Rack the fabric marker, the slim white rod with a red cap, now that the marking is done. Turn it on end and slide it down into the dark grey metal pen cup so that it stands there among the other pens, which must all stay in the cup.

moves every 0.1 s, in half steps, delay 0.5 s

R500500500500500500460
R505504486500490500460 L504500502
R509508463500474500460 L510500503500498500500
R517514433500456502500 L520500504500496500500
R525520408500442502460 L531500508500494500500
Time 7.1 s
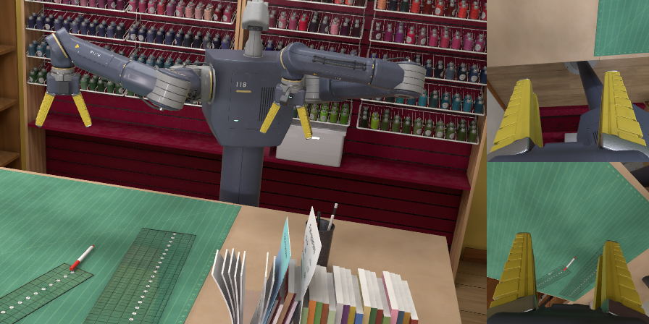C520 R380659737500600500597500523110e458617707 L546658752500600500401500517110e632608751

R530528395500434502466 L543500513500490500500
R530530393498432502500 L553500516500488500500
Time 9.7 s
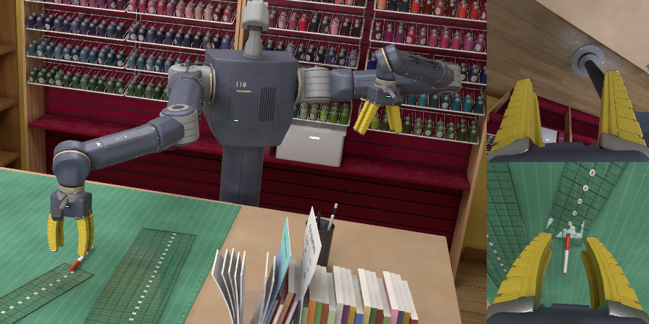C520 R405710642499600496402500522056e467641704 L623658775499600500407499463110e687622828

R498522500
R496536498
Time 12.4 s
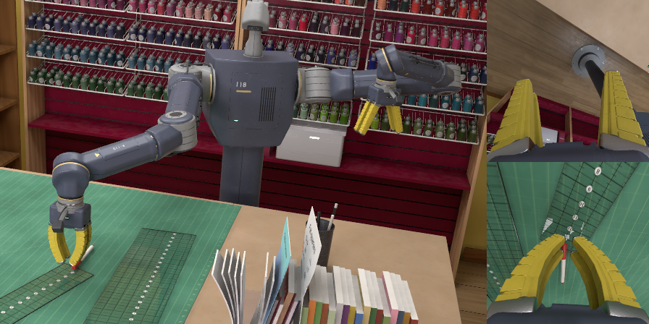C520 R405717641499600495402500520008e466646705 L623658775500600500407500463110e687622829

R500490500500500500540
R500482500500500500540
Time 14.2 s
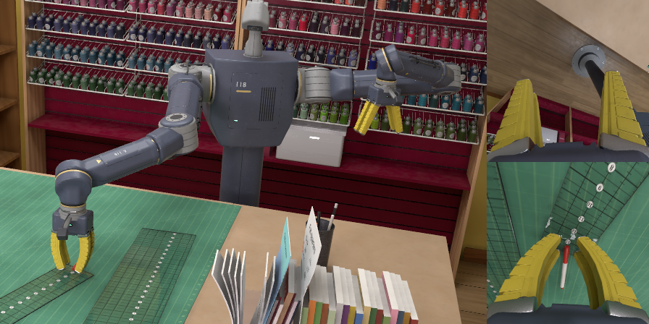C520 R407723641499600495401500516023e466649705 L623658775500600500407500463110e687622829

hold
R500506500
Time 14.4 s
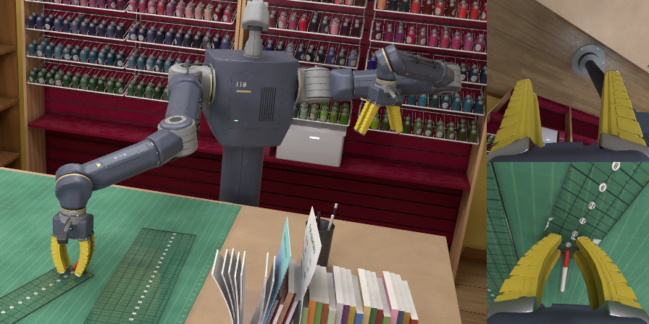C520 R407725641499600495401500516023e466650705 L623658775500600500407500463110e687622829

R500508500
R500508500
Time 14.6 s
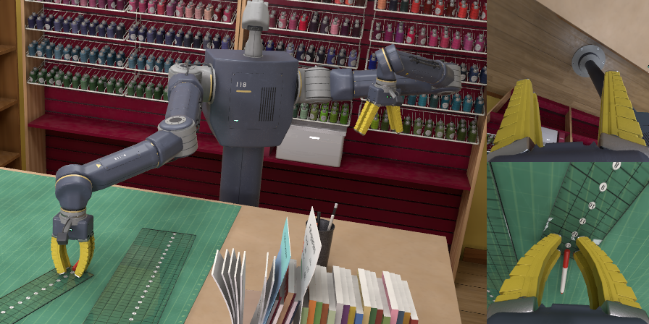C520 R407725641499600495401500516023e466650705 L623658775500600500407500463110e687622829

hold
R500508500
hold
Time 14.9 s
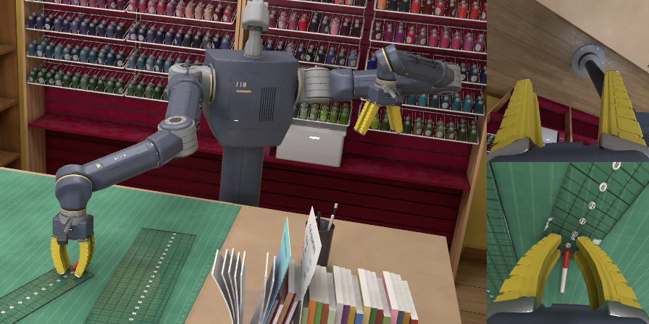C520 R407725641499600495401500516023e466650705 L623658775500600500407500463110e687622829

R500508500500500500490
R500508500500500500490
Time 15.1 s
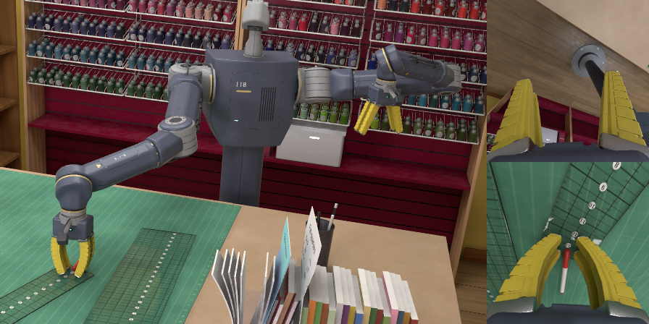C520 R407725641499600495401500516023e466651705 L623658775500600500407500463110e687622829

R500508500500500500490
R500508500500500500490
R500508500500500500492
R500506500498500500492
R500506500498500500492
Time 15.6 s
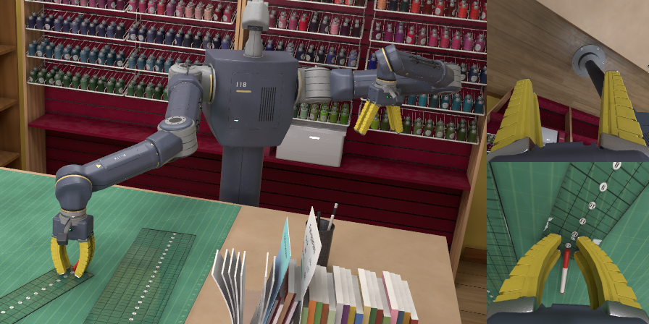C520 R407725641499600495401500516023e466651705 L623658775500600500407500463110e687622829

R500506500
R500504500
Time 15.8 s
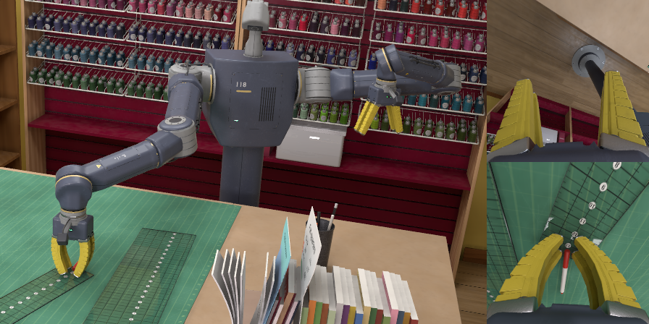C520 R407725641499600496401500516016e466651705 L623658775500600500407500463110e687622829

R500490500
R500474500
